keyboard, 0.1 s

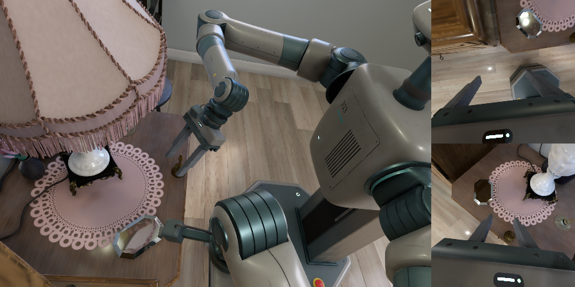R 3 633 448, -45 85 -27, -52 0 85, 60. L 93 540 125, 0 100 0, -1 0 100, 128. Camera 766, 14 75 64, 98 -19 0

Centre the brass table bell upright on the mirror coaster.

R> d8 f3 w15
